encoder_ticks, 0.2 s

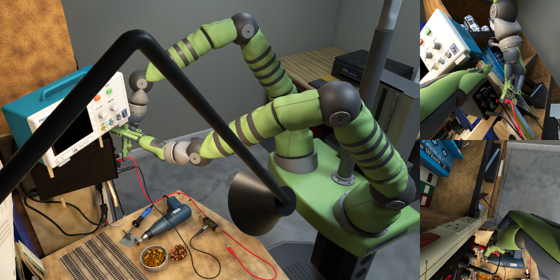R joints -19 25 -30 91 7 46 93, 710 -268 1148, 42 69 -59, -1 -65 -76, 0, tips 15 36 146, 14 55 144, 6 34 75. L joints -34 41 -5 97 -29 -23 9, 691 -202 1164, 43 -46 -78, -53 57 -63, 36, tips 63 -122 85, 27 -162 112, 4 -183 106. Torso joints 519. Camera 871 675 1848, -37 -73 -57, -89 45 0
1836,2337,1705,3087,2130,2573,3109,0,15,36,146,14,55,144,6,34,75,1664,2515,1996,3156,1714,1786,2151,36,63,-122,85,27,-162,112,4,-183,106,519

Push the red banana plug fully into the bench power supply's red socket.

1839,2344,1707,3072,2135,2573,3109,0,21,71,139,20,22,127,7,35,73,1673,2524,2009,3149,1695,1840,2167,21,63,-122,85,27,-163,112,5,-146,142,518
